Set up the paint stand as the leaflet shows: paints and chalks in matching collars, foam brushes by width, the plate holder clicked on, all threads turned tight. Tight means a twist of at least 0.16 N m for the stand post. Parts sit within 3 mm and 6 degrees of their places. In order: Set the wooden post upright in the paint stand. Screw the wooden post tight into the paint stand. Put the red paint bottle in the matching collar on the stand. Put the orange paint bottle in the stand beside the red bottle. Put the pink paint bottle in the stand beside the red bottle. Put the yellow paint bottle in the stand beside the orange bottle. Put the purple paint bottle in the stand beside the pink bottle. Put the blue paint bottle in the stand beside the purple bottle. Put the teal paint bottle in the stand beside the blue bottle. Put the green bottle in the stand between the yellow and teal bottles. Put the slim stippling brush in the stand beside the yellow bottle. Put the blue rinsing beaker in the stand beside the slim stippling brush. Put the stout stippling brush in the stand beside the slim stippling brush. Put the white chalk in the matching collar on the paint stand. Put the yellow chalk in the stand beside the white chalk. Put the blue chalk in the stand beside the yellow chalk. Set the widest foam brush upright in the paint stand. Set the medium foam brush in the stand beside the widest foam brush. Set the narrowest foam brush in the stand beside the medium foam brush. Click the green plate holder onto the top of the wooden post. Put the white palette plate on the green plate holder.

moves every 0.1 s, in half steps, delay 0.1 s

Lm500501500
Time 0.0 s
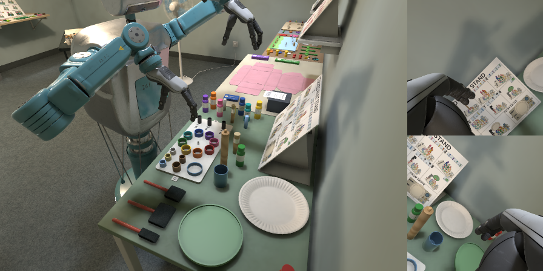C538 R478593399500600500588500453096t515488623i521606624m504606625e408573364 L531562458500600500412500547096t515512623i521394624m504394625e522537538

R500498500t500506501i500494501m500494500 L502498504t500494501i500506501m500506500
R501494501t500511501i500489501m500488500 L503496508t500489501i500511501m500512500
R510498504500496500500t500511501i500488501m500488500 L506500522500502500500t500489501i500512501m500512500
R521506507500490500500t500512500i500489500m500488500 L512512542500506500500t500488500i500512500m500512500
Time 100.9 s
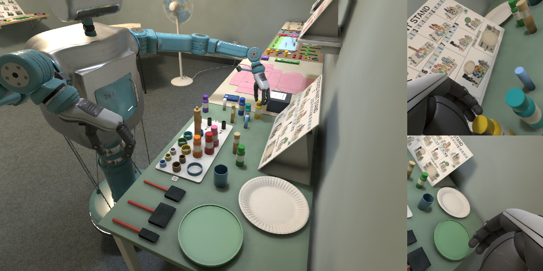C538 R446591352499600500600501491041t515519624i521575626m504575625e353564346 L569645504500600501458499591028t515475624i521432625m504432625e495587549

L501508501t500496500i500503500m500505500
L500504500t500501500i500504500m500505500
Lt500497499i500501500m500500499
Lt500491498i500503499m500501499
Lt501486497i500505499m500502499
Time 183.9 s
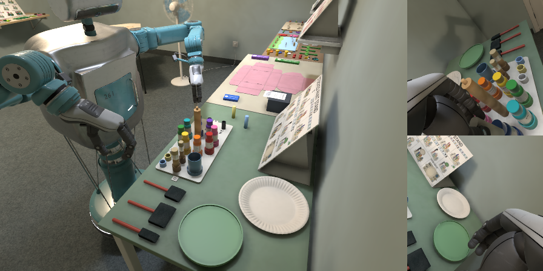C538 R446591352500600500600500491036t515521624i522572625m504572625e355568345 L489621469500600500484500599010t516466624i521442625m504442625e487575567

L440466412500512500500e544472399
L442468414500512500500e536474396
L440474412499512501500e527478396
L442486414499512501500
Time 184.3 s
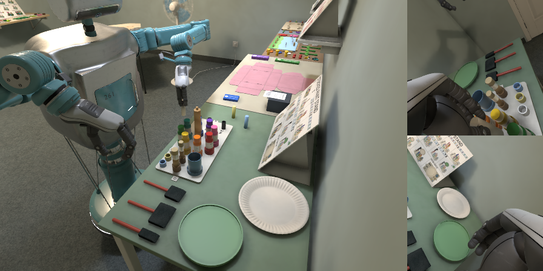C538 R446591352500600500600500491036t515521624i522572625m504572625e355568345 L474613447500600500494500600010t515467625i521442625m504442625e498569540

L449522423500510500500
L461562440499510499500t500489497i500506498m501505498
L477590464497512500500t500488496i499507497
L490602485499512501500t500487496m500506498
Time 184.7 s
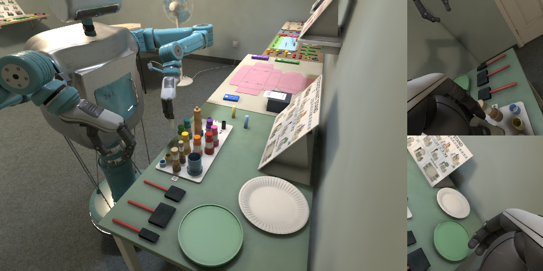C538 R446591352500600500600500491036t515521624i522572625m504572625e355568345 L466621435500600500501500600010t516467625i521442625m504442625e500571525

L497596497500510500500e498554496
L499580501499508499500e497542500
L499556501
L501536501500502500500t500492497i500505499m501504498
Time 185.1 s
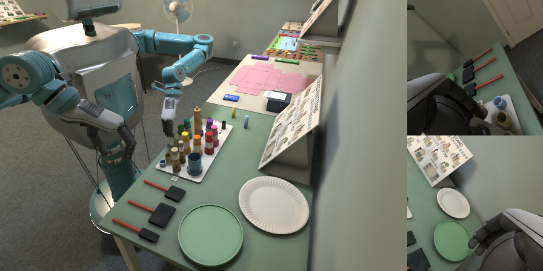C538 R446591352500600500600500491036t515521624i522572625m504572625e355568345 L465641434500600500508500600010t515466624i521442625m503442626e500585523

L501516501
hold
L500500500
hold
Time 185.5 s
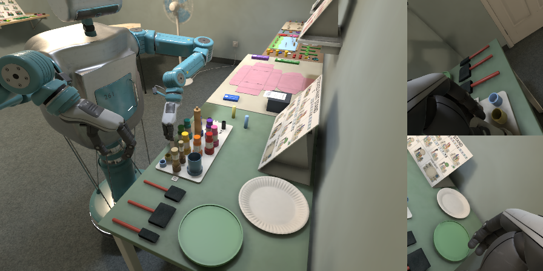C538 R446591352500600500600500491036t515521624i522572625m504572625e355568345 L465643434500600500508500600010t515467624i521442625m504442626e499586523

hold
L500504500496500499500
L499510499494500497500
L499526499
L499538499499500499500
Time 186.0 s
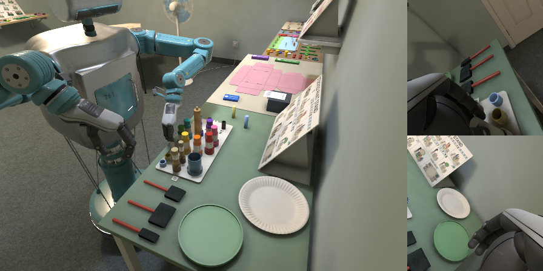C538 R446591352500600500600500491036t515521624i522572625m504572625e355568345 L465646433501600498508502600010t515467624i521442625m504442626e499588523

L500534500
L500522500
L500510500
hold
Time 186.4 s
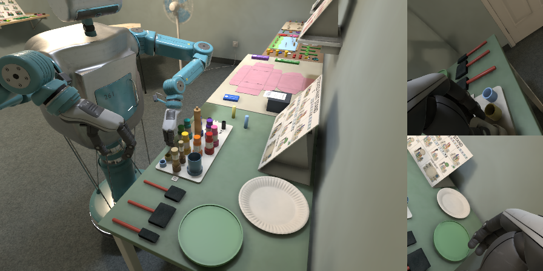C538 R446591352500600500600500491036t515521624i522572625m504572625e355568345 L465651433502600497508503600010t515467624i521442625m504442625e498592523

hold
Lt500495499i500502499m500502499
L500498500t500500501i500500501m500501500
L500490500t500501500i500499500m500499500
L500482500t500501500i500498500m500498500
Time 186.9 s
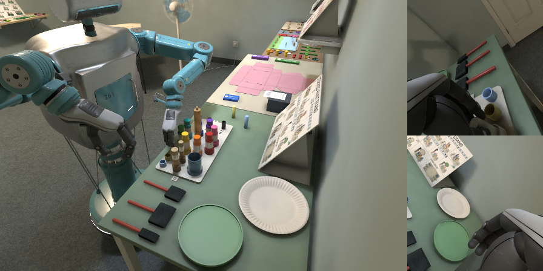C538 R446591352500600500600500491036t515521624i522572625m504572625e355568345 L465650433502600497508503600013t515469625i521441626m504441626e498591523

L500464500t500502499i500498499m500497499
L503446506500502500500t500503500i500497500m500497500
L513432524500506500500t500508500i500491500m500491500e506446531
L525432549501508501500t500508500i500490500m500490500e504440559
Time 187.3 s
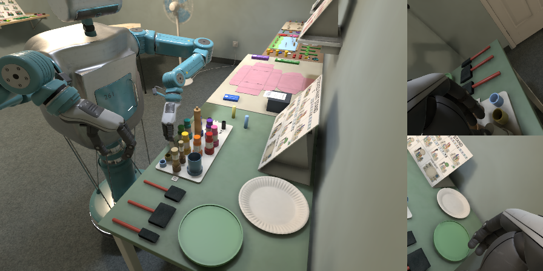C538 R446591352500600500600500491036t515521624i522572625m504572625e355568345 L465642434502600497510503600018t515471624i521438625m504438625e499587524

L537454574501508501500t500505500e495456589
L544480590501510501500t500502500
L550496595501510501500
L554502596501510501500
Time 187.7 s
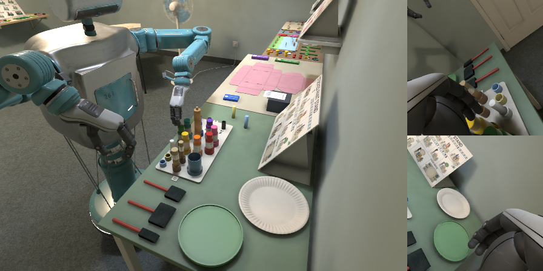C538 R446591352500600500600500491036t515521624i522572625m504572625e355568345 L475633453501600497517502599034t515478624i521429625m504429625e497578548

L560504593501510501500
L564504589503508500500
L570506586503508500500
L574504582503510500500
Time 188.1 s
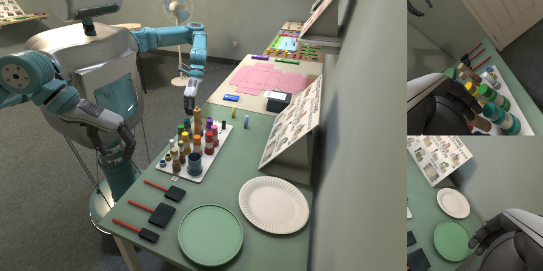C538 R446591352500600500600500491036t515521624i522572625m504572625e355568345 L489634472501600498523502597034t515478624i521429625m504429625e488578567

L578504578503510500500
L582504573503510500500e482496524
L585504567500510500500e490494513
L589504563500510500500
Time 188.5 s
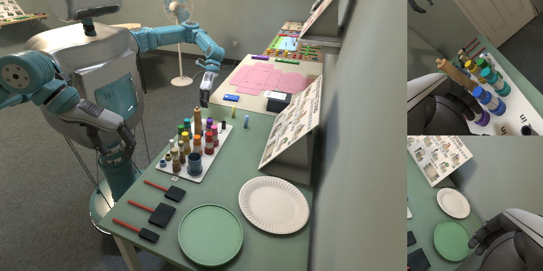C538 R446591352500600500600500491036t515521624i522572625m504572625e355568345 L506635488500600498530502595034t515478624i521429625m504429625e483578573

L593504559503510500500
L595504555503510500500
L596508550503510500500
L593516545503508497500
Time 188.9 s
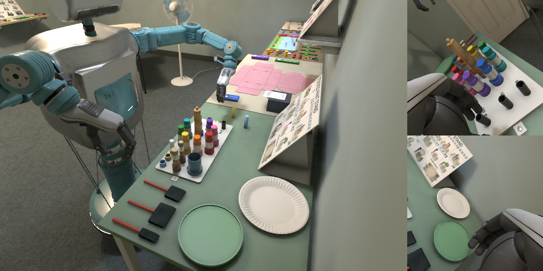C538 R446591352500600500600500491036t515521624i522572625m504572625e355568345 L527636500499600499537502593034t515478624i521429625m504429625e487579568

L573532534503508497500
L547542523501506499500
L523542511503504500500
L507532504
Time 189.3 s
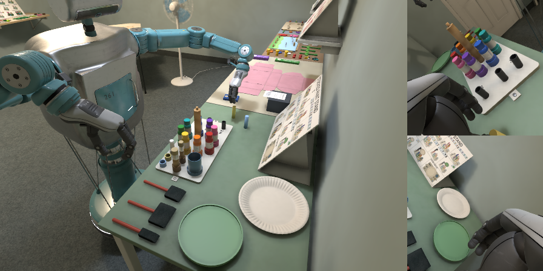C538 R446591352500600500600500491036t515521624i522572625m504572625e355568345 L538642506499600499541501591034t515478624i521429625m504429625e491582562

L500518500
hold
hold
hold
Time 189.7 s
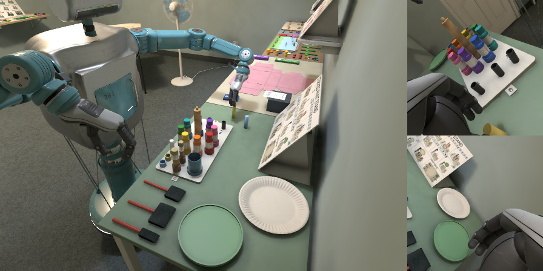C538 R446591352500600500600500491036t515521624i522572625m504572625e355568345 L538645506500600500542500591034t515478624i521429625m504429625e491584560

L501512499t500496500i500502500m500503500
L503524497500502497500t500494500i500505500m500505500e505502491
L500532497t500494500m500505500
L500532500t500495500i500505500m500505500
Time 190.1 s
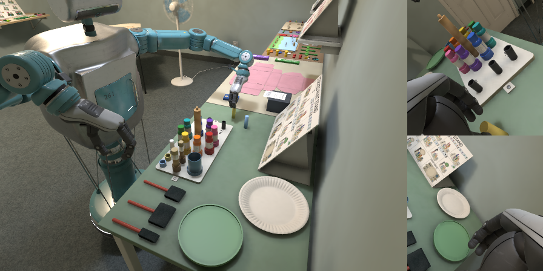C538 R446591352500600500600500491036t515521624i522572625m504572625e355568345 L538650505501600500542500591025t515473624i521433625m504433625e492585559

L500528500t500495500i500505500m500505500
L501516499t500496500i500505500m500505500
L500508500t500495500i500505500m500505500
Lt500495500i500505500m500505500
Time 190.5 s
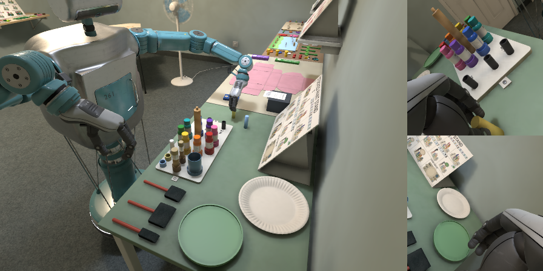C538 R446591352500600500600500491036t515521624i522572625m504572625e355568345 L538654505501600500542500591014t515468625i521439626m504439625e492587558

Lt500500499i500501500m500505500
Lt500497499i500502499m500501499
L500498500t501491497i500505498m500501498
L500492500t501488497i500506498m500501499
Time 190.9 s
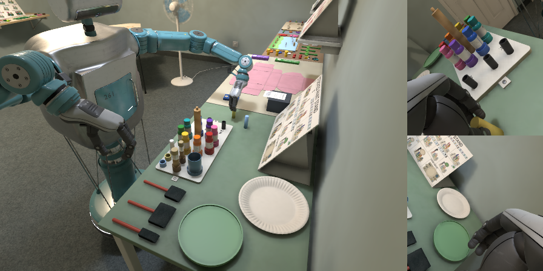C538 R446591352500600500600500491036t515521624i522572625m504572625e355568345 L538654505501600500542500591012t515467624i521440625m504441625e492587558

L500482500m501503499
L500466500500504500500i499506498
L499446499500508500500
L493424496501512501500m500504498
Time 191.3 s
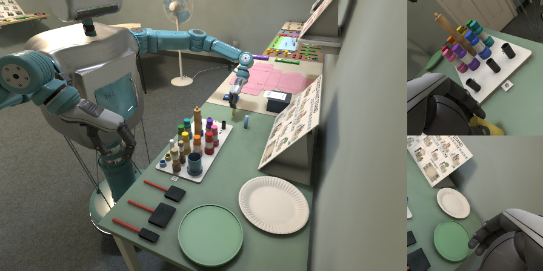C538 R446591352500600500600500491036t515521624i522572625m504572625e355568345 L538648505501600500544500590010t515465624i521441625m504440626e492585559

L483408492501516501500
L464412480500518500500e497462511
L443428467500518500500t500490497m500507497
L424452458499516501500t500489497
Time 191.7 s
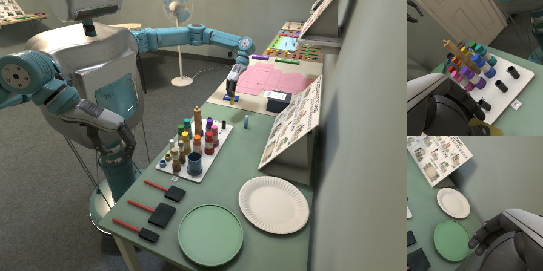C538 R446591352500600500600500491036t515521624i522572625m504572625e355568345 L530629501501600500556499583009t516465624i521443624m504439625e491577562

L414472451500518503500t500488496i500505498
L410486447500518503500
L411490443499518501500i500505499
L414492440499518501500e507492487
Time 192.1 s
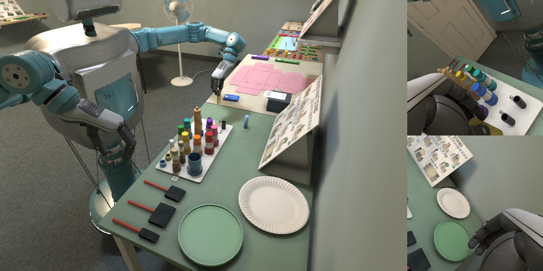C538 R446591352500600500600500491036t515521624i522572625m504572625e355568345 L512624490501600500566499575008t516464624i521443624m503439625e490576564

L417492434499518501500e514490474
L419490431499518501500e519492463
L422490428500518500500
L426490424500516500500
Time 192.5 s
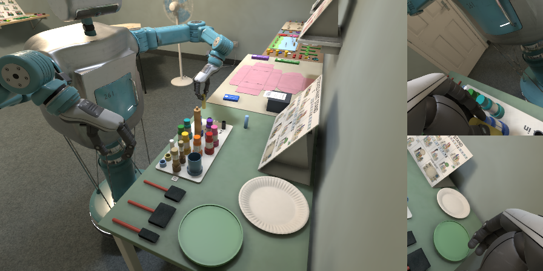C538 R446591352500600500600500491036t515521624i522572625m504572625e355567345 L496622478501600500574499567008t516464624i522443625m503439625e492574559

L429490421499516501500
L433490419499518501500e524492426
L437490418499518501500t499490496m501508496e522488410
L442490414499518501500e516488405
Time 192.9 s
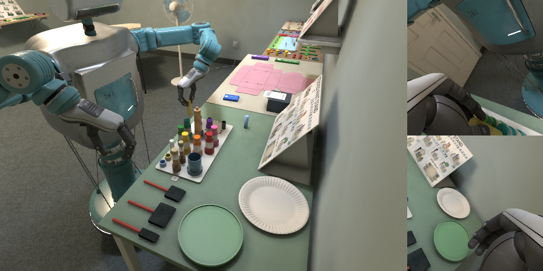C538 R446591352500600500600500491036t515521624i522572625m504572625e355568345 L479620459501600500583499555008t516464624i522444625m503439625e499572539

L444490411499516501500
L447490408500516500500
L451496409500518500500
L456514410500518500500e488504394
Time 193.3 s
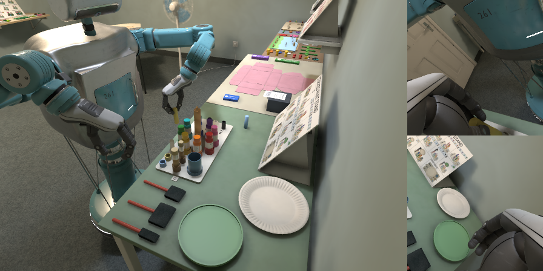C538 R446591352500600500600500491036t515521624i522572625m504572625e355567345 L469618441500600501589499546008t516465624i521444625m504440625e500571522

L460534417497518500500e482514403
L472562440497518500500e483534428
L484584465499516499500e485548452
L493586485499514499500e488548472
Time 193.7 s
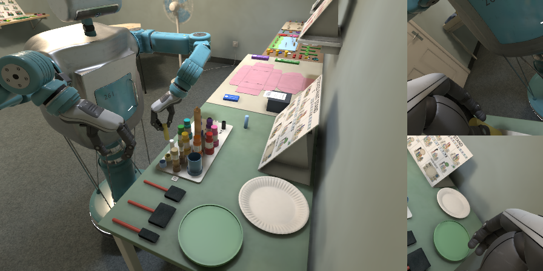C538 R446591352500600500600500491036t515521624i522572625m504572625e355568345 L462628426500600501594500533008t516465624i521444625m504440625e496575502

L498572496500512500500e491540486
L500552500500508500500
L501534501
L500516500t498489497i499503499
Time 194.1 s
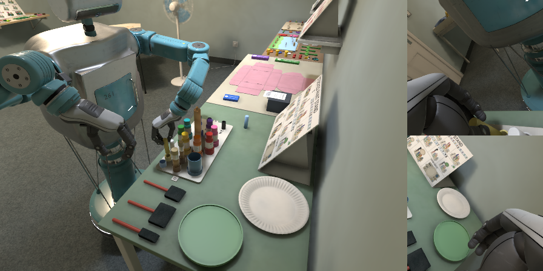C538 R446591352500600500600500491036t515521624i522572625m504572625e355568345 L461643425500600501597500526008t516465624i521444625m504440625e494585497

hold
hold
hold
L500502503501500501500
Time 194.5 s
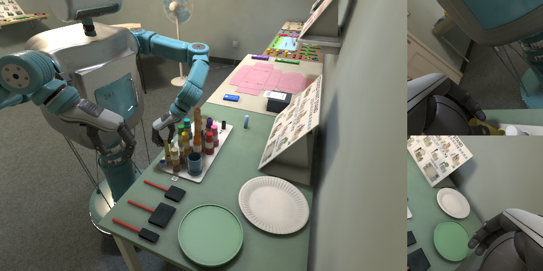C538 R446591352500600500600500491036t515521624i522572625m504572625e355568345 L461643425501600500597499526008t515465624i521444625m504440625e494585497

L500508503504500501500
L499524501
L497538500
L500534500
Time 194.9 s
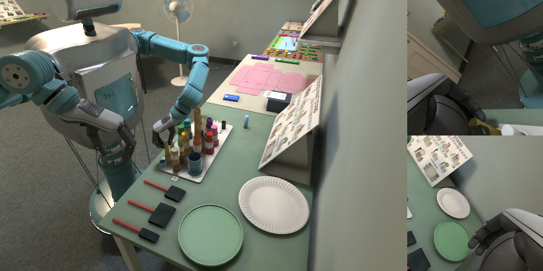C538 R446591352500600500600500491036t515521624i522572625m504572625e355568345 L461647425500600502597500526008t515465624i521444625m504440625e493587496

L500522500
L500510500
hold
hold
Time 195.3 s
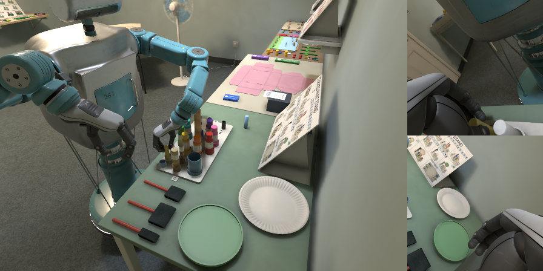C538 R446591352500600500600500491036t515521624i522572625m504572625e355568345 L461651426500600502597499526008t515465624i521444625m504440625e493590496

L500500500t499494498i500501499m500504498
L500498500t500501500i500501500m500501500
L500492500i500499500m500499500
L500482500t500501500i500498500m500498500
L500464500500498500500t500501500i500497500m500498500e506474503
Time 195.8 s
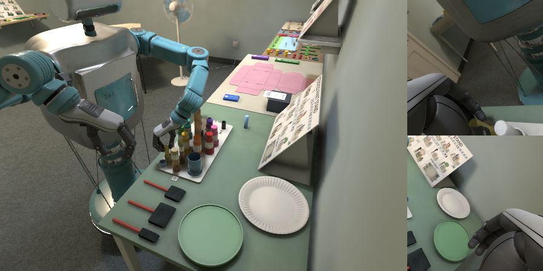C538 R446591352500600500600500491036t515521624i522572625m504572625e355568345 L461649426500600502597499526012t515467624i521443625m503438625e493589496

L506446500500494500500t500503500i500497500m500497500e509464508
L526434505500486500500t500508500i500490501m500492500e513460524
L550430514500478500500t500510500i500489501m500492500e518462539
L577448521500474500500i500491500m501495500e518472548
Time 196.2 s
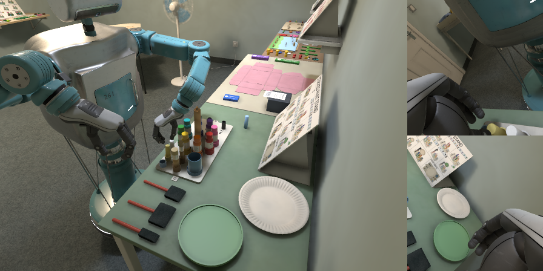C538 R446591352500600500600500491036t515521624i522572625m504572625e355568345 L466636427500600502593499535027t515474624i521433626m503431625e496581501

L592472525499476501500e515486548
L601488528499476501500i500498500e511494546
L603494532500474500500
L601496539501474499500
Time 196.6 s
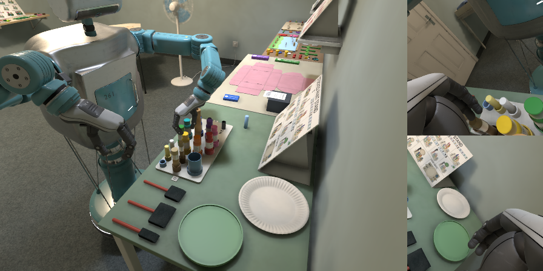C538 R446591352500600500600500491036t515521624i522572625m504572625e355568345 L484632432499600501586500550034t515478624i521429625m504429625e498579509

L599498542499476499500
L597496546499476499500
L594496549500474500500e504492537
L590496556501474499500
